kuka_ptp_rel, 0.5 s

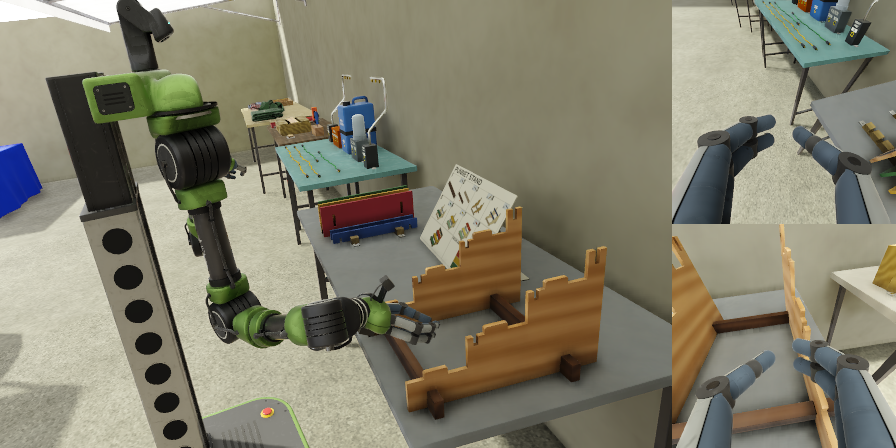R joints 68 -1 115 76 -103 37, 433 -536 160, 89 -21 -40, -24 -97 0, 19, tips 0 -18 145, 12 17 147, -12 17 147. L joints 82 6 137 59 -99 79, 282 646 273, 44 69 -57, 85 -53 0, 19, tips 0 18 146, 12 -18 146, -12 -17 147. Torso joints 518. Base. Camera 26 -1240 692, 31 89 -35, 92 -36 -12

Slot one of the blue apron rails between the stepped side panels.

R: PTP_REL {A1 -19.29, A2 -7.45, A3 15.16, A4 -15.05, A5 7.20, A6 18.12}
L: PTP_REL {A1 -0.03, A2 -0.02, A3 0.06, A4 -0.03, A5 0.00, A6 0.02}
L: GRIP(18.5)
